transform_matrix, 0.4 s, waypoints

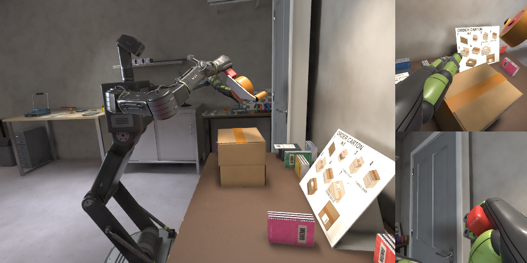R 519 8 547, 22 88 -41, 70 16 70, 62, tips 15 -36 107, 21 41 65, 5 40 65, -10 31 60, -21 30 60. L 509 144 375, -27 -68 -68, -93 36 1, 30, tips 56 -104 74, 27 -144 97, 5 -153 102, -17 -144 97, -40 -123 85. Base. Camera 452 -1225 528, -7 97 -23, 100 6 -7
right matrix: -0.683 0.696 0.219 0.519 0.442 0.155 0.884 0.008 0.581 0.701 -0.414 0.547; gripper: 0.062; thumb: 0.015 -0.036 0.107; index: 0.021 0.041 0.065; middle: 0.005 0.040 0.065; ring: -0.010 0.031 0.060; little: -0.021 0.030 0.060
left matrix: -0.237 -0.934 -0.268 0.509 -0.638 0.357 -0.682 0.144 0.733 0.009 -0.680 0.375; gripper: 0.030; thumb: 0.056 -0.104 0.074; index: 0.027 -0.144 0.097; middle: 0.005 -0.153 0.102; ring: -0.017 -0.144 0.097; little: -0.040 -0.123 0.085
base: 0.000 0.000 0.000

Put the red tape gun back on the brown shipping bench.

right matrix: -0.857 0.462 0.228 0.478 0.466 0.508 0.724 0.027 0.219 0.727 -0.651 0.496; gripper: 0.064; index: 0.020 0.044 0.062; middle: 0.004 0.043 0.060; ring: -0.011 0.034 0.053; little: -0.019 0.031 0.057
left matrix: 0.080 -0.930 -0.359 0.529 -0.508 0.272 -0.818 0.149 0.858 0.247 -0.450 0.412; gripper: 0.029; thumb: 0.056 -0.103 0.075; middle: 0.004 -0.153 0.102; ring: -0.017 -0.144 0.098
